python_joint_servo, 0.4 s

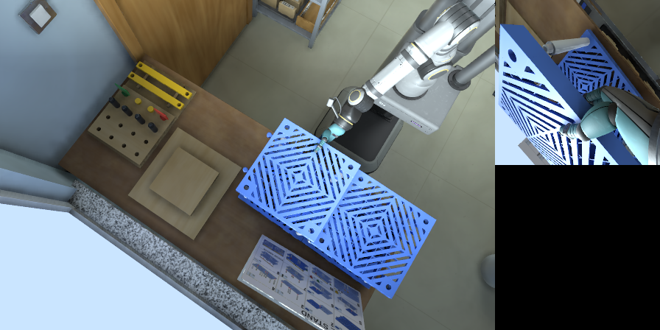R joints 39 12 16 119 119 17 40, 570 -168 237, 99 -1 12, 12 -11 -99, 21, tips 18 21 106, 20 56 104, 4 55 102. Torso joints 503. Base. Camera 925 -200 1264, -18 -13 -98, -56 83 -1
arm.servo_j([0.689, 0.202, 0.278, 2.084, 2.080, 0.293, 0.700])
arm.gripper.move(0.021)
arm.move_thumb(0.018, 0.021, 0.106)
arm.move_index(0.020, 0.056, 0.104)
arm.move_middle(0.004, 0.055, 0.102)
torso.move(0.503)
base.move(0.000, 0.000, 0.000)

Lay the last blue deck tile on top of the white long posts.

arm.servo_j([0.640, 0.223, 0.237, 2.102, 2.259, 0.308, 0.542])
arm.gripper.move(0.007)
arm.move_thumb(0.018, 0.055, 0.093)
arm.move_index(0.018, 0.040, 0.099)
arm.move_middle(0.004, 0.041, 0.096)
